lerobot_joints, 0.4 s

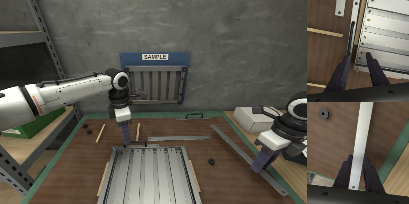R joints 84 101 -84 124 91 -90 21, 295 -454 85, 0 -1 -100, 2 -100 1, 25. L joints 98 1 -99 58 102 -87 -28, 539 -15 110, 0 0 -100, -100 -9 0, 40. Torso joints 394. Base. Camera 156 -25 506, 82 -24 -52, -28 -96 0
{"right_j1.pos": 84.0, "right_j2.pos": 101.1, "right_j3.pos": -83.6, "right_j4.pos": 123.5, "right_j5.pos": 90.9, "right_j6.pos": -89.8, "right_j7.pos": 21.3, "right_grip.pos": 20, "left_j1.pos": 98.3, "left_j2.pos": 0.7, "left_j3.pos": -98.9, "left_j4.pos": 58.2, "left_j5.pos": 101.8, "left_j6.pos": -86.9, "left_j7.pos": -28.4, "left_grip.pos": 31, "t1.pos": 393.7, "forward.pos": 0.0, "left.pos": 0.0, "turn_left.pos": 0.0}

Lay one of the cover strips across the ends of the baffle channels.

{"right_j1.pos": 82.4, "right_j2.pos": 86.4, "right_j3.pos": -81.2, "right_j4.pos": 135.9, "right_j5.pos": 90.6, "right_j6.pos": -91.2, "right_j7.pos": 20.0, "right_grip.pos": 0, "left_j1.pos": 98.2, "left_j2.pos": 0.8, "left_j3.pos": -98.9, "left_j4.pos": 58.3, "left_j5.pos": 101.7, "left_j6.pos": -86.7, "left_j7.pos": -28.3, "left_grip.pos": 31, "t1.pos": 395.7, "forward.pos": 0.0, "left.pos": 0.1, "turn_left.pos": 0.0}
